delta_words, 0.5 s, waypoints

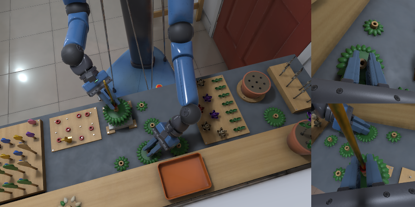R -169 750 363, 57 60 -56, -70 0 -71, 17. L -42 859 213, -67 60 -43, -54 0 84, 18. Base. Camera 883, -2 90 44, 100 2 0

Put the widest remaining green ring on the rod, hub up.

R down 23 tipaway 0 open 11 L right 0 tipaway 0 close 18 B500500500
